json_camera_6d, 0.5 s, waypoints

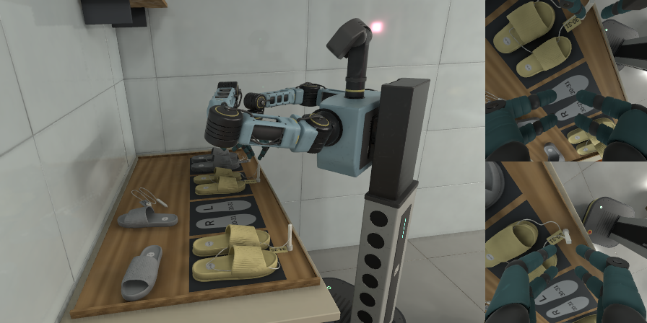R 56 -27 1325, 4 93 36, 93 10 -36, 27, tips 18 -21 131, 19 22 131, -19 21 131, -19 -21 131. L -42 -38 1190, 4 93 36, 93 10 -35, 22, tips 19 19 109, 19 -19 109, -19 -19 109, -19 19 109. Base. Camera 599, -3 -93 -37
{"right": {"position": [0.056, -0.027, 1.325], "rotation": [0.368, -0.345, 0.864, 0.929, 0.098, -0.357], "gripper": 0.027, "thumb": [0.018, -0.021, 0.131], "index": [0.019, 0.022, 0.131], "middle": [-0.019, 0.021, 0.131], "ring": [-0.019, -0.021, 0.131]}, "left": {"position": [-0.042, -0.038, 1.190], "rotation": [0.360, -0.350, 0.865, 0.932, 0.100, -0.348], "gripper": 0.022, "thumb": [0.019, 0.019, 0.109], "index": [0.019, -0.019, 0.109], "middle": [-0.019, -0.019, 0.109], "ring": [-0.019, 0.019, 0.109]}, "base": [0.000, 0.000, 0.000]}

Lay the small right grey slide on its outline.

{"right": {"position": [0.056, -0.027, 1.325], "rotation": [0.368, -0.345, 0.864, 0.929, 0.098, -0.356], "gripper": 0.026, "thumb": [0.018, -0.022, 0.131], "index": [0.019, 0.022, 0.131], "middle": [-0.019, 0.022, 0.131], "ring": [-0.019, -0.021, 0.131]}, "left": {"position": [-0.041, -0.038, 1.190], "rotation": [0.360, -0.350, 0.865, 0.932, 0.100, -0.348], "gripper": 0.112, "thumb": [0.019, 0.065, 0.131], "index": [0.019, -0.065, 0.132], "middle": [-0.019, -0.064, 0.132], "ring": [-0.019, 0.063, 0.131]}, "base": [0.000, 0.000, 0.000]}
